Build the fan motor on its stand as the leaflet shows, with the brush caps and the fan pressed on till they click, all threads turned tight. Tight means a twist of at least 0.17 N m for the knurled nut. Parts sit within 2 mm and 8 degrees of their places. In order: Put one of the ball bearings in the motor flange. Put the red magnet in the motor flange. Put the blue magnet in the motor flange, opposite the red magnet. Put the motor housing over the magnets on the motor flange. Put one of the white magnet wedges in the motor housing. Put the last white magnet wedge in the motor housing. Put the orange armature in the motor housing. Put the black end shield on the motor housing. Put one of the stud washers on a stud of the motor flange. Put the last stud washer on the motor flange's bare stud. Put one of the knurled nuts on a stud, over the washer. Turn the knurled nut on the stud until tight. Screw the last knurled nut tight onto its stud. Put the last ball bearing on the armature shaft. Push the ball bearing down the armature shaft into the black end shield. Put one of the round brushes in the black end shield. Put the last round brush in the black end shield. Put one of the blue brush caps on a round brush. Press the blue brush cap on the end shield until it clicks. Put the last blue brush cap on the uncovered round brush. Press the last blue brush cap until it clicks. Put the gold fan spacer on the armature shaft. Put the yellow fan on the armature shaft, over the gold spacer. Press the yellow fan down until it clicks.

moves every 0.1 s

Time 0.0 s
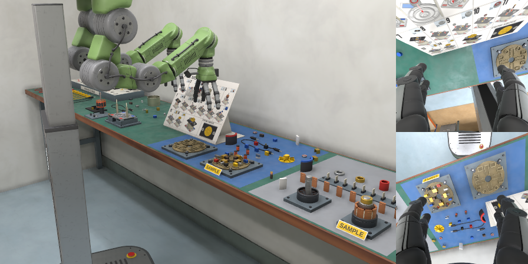C518 R508606661500600500461500592126t518426647i518574647m482574647r482426647e452571616 L470606748500600500539500408126t518574647i518426647m482426647r482574647e412570704

R499499499 L499499499t500499500i500501500m500501500r500499500
R504503491500502500500t500506500i500494500m500494500r500506500 L502502492500504500500t500494500i500506500m500506500r500494500
R511509480500506500500t500512500i500489500m500489500r500511500 L508505480500510500500t500488500i500512500m500512500r500488500
R519515466500510500500t500511500i500489500m500489500r500511500 L515510466500518500500t500489500i500511500m500511500r500489500
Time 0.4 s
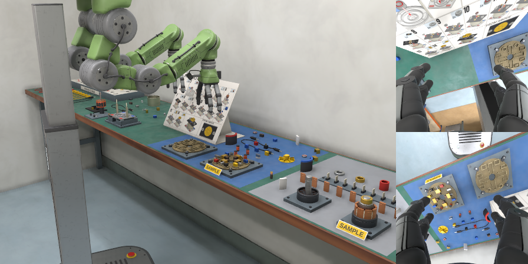C518 R510607658500600500465500593119t518433647i518567647m482567647r482433647e452572615 L471607744500600500533500405118t518567647i518433647m482433647r482567647e412571703

R525519454500513500500t500509499i500490499m500490499r500510499 L521513454500524500500t500491500i500511500m500511500r500489500
R529522447500516500500t500506500i500489500m500489500r500511500e505513486 L524515447500529500500t500494500i500511500m500511500r500489500e502507494
R530523446500518500500t500505500i500489500m500489500r500511500 L525515446500533500500t500495500i500511500m500511500r500489500
R531523446500519499500t500505500i500488500m500488500r500512500e509508488 L525515446500536499500t500495500i500511500m500511500r500489500
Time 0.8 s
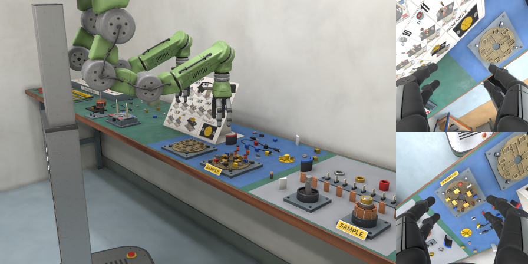C518 R524617635499600501489499599092t518444647i518552647m482552647r482448647e455578609 L482614721499600501486501401091t518556647i518449647m482449647r482551647e413575698

R531523447499519499500t500507500i500489500m500489500r500511500e505502493 L525516447499538499500t500493500i500511500m500511500r500489500e511512490
R529522447499518499500t500508500i500489500m500489500r500511500e506497494 L524516447499539500500t500492500i500511500m500511500r500489500e513505490
R527520447499517499500t500508500i500488500m500488500r500512500e506496493 L525515447499539500500t500492500i500511500m500511500r500489500e515501489
R520518453500515499500t500509500i500488500m500488500r500512500e507497493 L525516447499538499500t500492500i500512500m500512500r500488500e518504488
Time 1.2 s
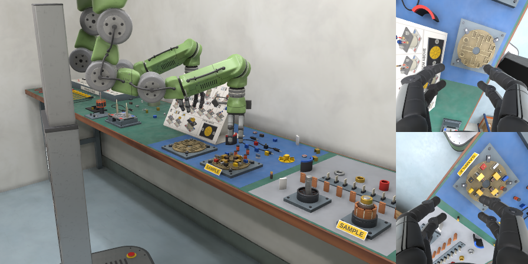C518 R536627613500600500515500599069t518453647i518538647m482538647r482462647e460577604 L493621699499600501435500424068t518546647i518462647m482462647r482538647e418578694

R512514464500512499500t500509500i500488500m500488500r500512500 L525516447499537499500t500491500i500512500m500512500r500488500
R505508479499507500500t500509500i500494500m500494500r500506500 L524515447499534499500t500491500i500511500m500511500r500489500
R501503492t500511500i500495500m500495500r500505500 L524515449499531499500t500489500i500506500m500506500r500494500
Rt500512500i500496500m500496500r500504500 L520513457499525499500t500488500i500504500m500504500r500496500
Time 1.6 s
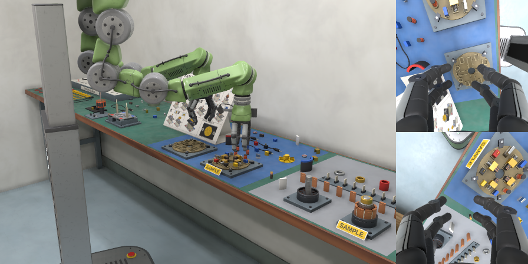C518 R538630605499600500524500597047t518466647i518529647m482529647r482471647e462577601 L504628677500600501407500463045t518534647i518473647m482473647r482527647e428580687

R499499501500500499500t500505499i500491498m500491498r500510498 L514511470499520500500t500498499i500503499m500503499r500497499
Rt500521493i500467487m500467487r500533487 L507507483499513499500t500487496i500522493m500522493r500478493
Rt500503500i500500501m500500501r500499500 Lt500496500i500501500m500501500r500499500
Rt500514496i500487495m500487495r500513495 Lt500497501
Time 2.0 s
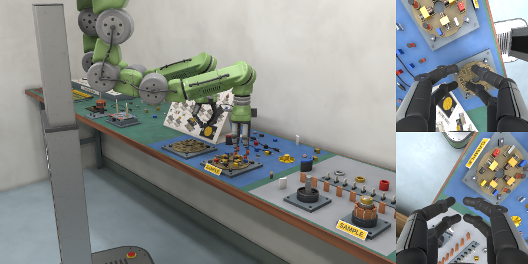C518 R538630605500600500524500597018t518479644i518513644m482513644r482487643e462578601 L507630670500600500403500477026t518525646i518482645m482482645r482518645e432581684

Rt500493503i500517505m500517505r500483505 L499499501t500501502
Ri500512503m500512503
L500499501500500500500
hold
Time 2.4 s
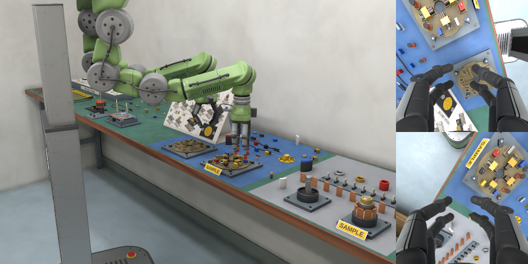C518 R538630605500600500524500597033t518475646i518524646m482524646r482476646e462578601 L507630671500600500403500477033t518525647i518476647m482476647r482524647e432581684

R498498501
hold
hold
hold
hold
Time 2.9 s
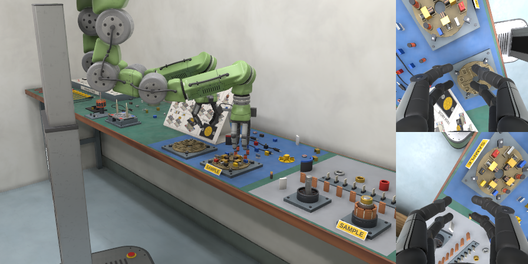C518 R538630605500600500524500597036t518474646i518526647m482526647r482474646e462577601 L507630671500600500403500477033t518525647i518475647m482475647r482524647e432581684

B503496502
B508490504
B514483507
B520477510
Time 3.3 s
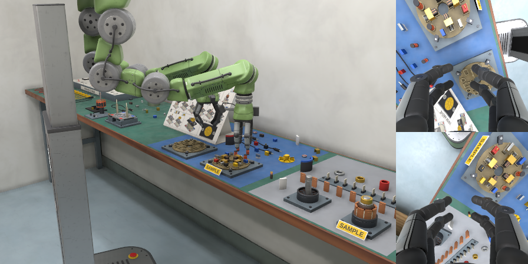C518 R540629605500600500523500597036t518474646i518526647m482526647r482474646e466577600 L509630670501600500403501476033t518525647i518475647m482475647r482524647e436581682

L502501498 B525470513
B530464516
B534459518
B538456519
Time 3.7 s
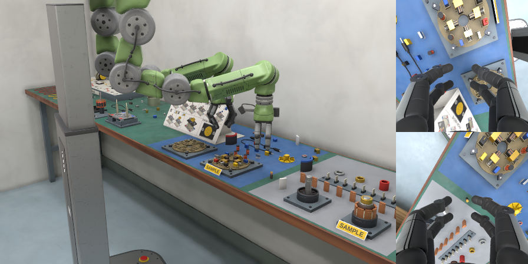C518 R561630603500600500518500598036t518474646i518526647m482526647r482474646e485577595 L526630666500600500404500472033t518525647i518475647m482475647r482524647e451581676

B541452521
B544449522
B546447524
B547446524
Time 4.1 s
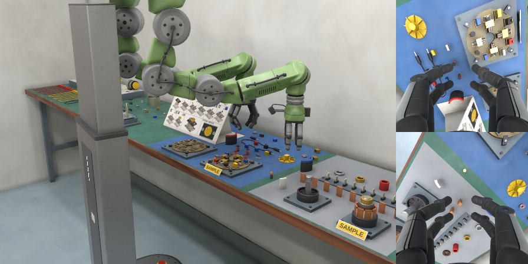C518 R588630601500600500512500599036t518474646i518526647m482526647r482474646e512577589 L549630663500600500406500466033t518525647i518475647m482475647r482524647e473581667

B547445524
R498499500 B547445524
B546446524
B545448523
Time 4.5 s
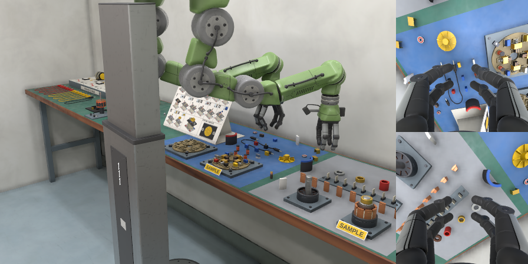C518 R617630602500600500505500600036t518474646i518526647m482526647r482474646e543577584 L575630660500600500409500459033t518525647i518475647m482475647r482524647e498581660

B542451522
B539454520
B535459518
B531464516
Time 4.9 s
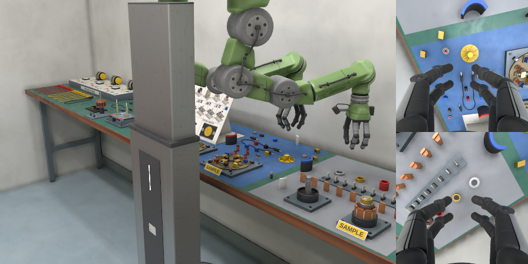C518 R643630604500600500499500600036t518474646i518526647m482526647r482474646e569577581 L597630660500600500411500454033t518525647i518475647m482475647r482524647e520581654

B526469514
B521475511
B515481508
B510488505
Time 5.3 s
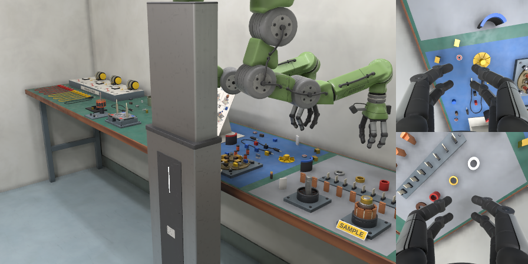C518 R655630606500600500496500600036t518474646i518526647m482526647r482474646e583577581 L608630660500600500413500451033t518525647i518475647m482475647r482524647e532581652

hold
hold
hold
L499501502500506500500
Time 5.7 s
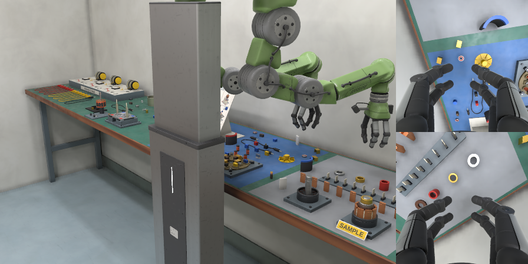C518 R657630606500600500495500600036t518474646i518526647m482526647r482474646e585577581 L609630660500600500413500450033t518525647i518475647m482475647r482524647e533581652

L502503504500514500500
L504504505500521500500
L503505506500525500500
L501508507500529500500
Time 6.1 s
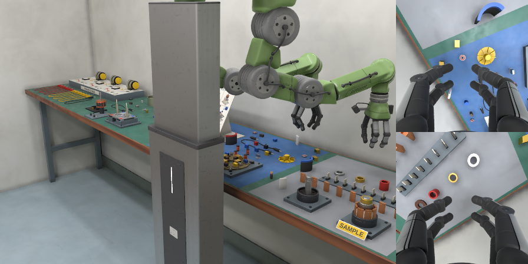C518 R658630606500600500495500600036t518474646i518526647m482526647r482474646e585577581 L611632662500600500403500476033t518525647i518475647m482475647r482524647e535583653

L501513508500531499500
L501521507500530499500
L500528504500528500500
L500528502500523500500
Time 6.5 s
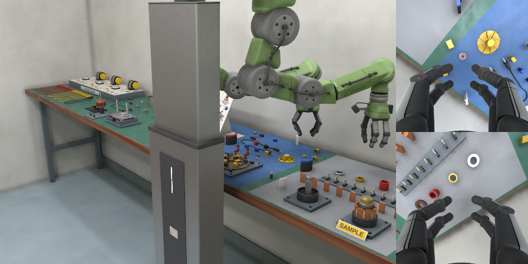C518 R657630606500600500495500600036t518474646i518526647m482526647r482474646e585577581 L611640665500600500402500518033t518525647i518475647m482475647r482524647e536587654

L499523501500518499500
L499513500500510499500
hold
hold
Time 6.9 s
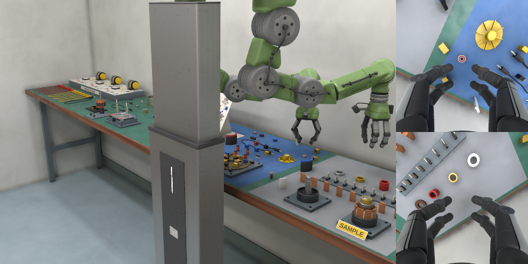C518 R658630606500600500495500600036t518474646i518526647m482526647r482474646e585577581 L612647665500600499406500535033t518525647i518475647m482475647r482525647e535590654

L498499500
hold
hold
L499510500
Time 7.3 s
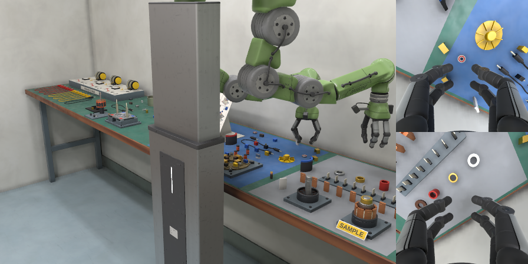C518 R658630606500600500495500600036t518474646i518526647m482526647r482474646e585577581 L612647665501600500406501534033t518525647i518475647m482475647r482525647e535590654

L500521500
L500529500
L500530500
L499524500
